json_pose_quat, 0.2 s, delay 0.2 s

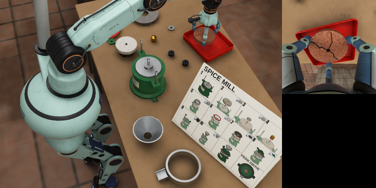R 636 132 81, -1 0 -100, 50 86 -1, 97, tips 0 -59 147, 48 27 147, -48 27 147. Base. Camera -63 -894 1275, 20 54 -82, 94 -34 0
{"arm": {"position": [0.636, 0.132, 0.081], "rotation": [0.005, -0.261, -0.965, 0.003], "gripper": 0.097, "thumb": [0.000, -0.059, 0.147], "index": [0.048, 0.027, 0.147], "middle": [-0.048, 0.027, 0.147]}, "base": [0.000, 0.000, 0.000]}

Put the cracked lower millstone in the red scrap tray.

{"arm": {"position": [0.650, 0.136, 0.060], "rotation": [0.000, -0.261, -0.965, 0.000], "gripper": 0.082, "thumb": [0.000, -0.039, 0.146], "index": [0.019, 0.012, 0.141], "middle": [-0.019, 0.013, 0.142]}}
